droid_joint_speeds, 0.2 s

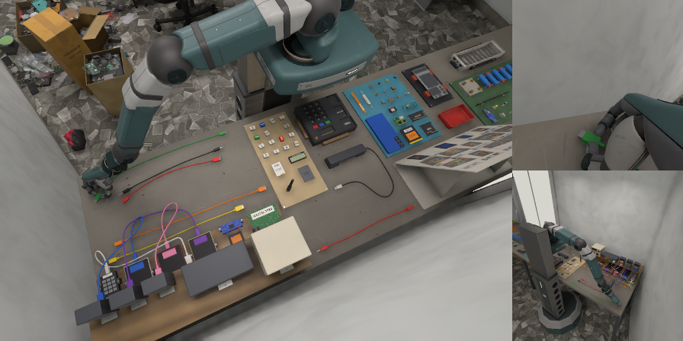R joints 91 90 58 -17 48, 77 -726 800, 44 -35 -83, -62 -79 0, 5, tips 19 31 108, 18 56 110, 7 45 62. Torso joints 801. Base. Camera 520 -355 1690, -33 18 -93, 40 92 3

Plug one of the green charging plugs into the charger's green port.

[-0.01, -0.05, 0.06, -0.02, 0.00, 1.00, 0.000, 0.000, 0.000, 0.000, 0.000, 0.000, 0.000, 0.000, 0.000, 0.000, 0.000, 0.000, 0.00]
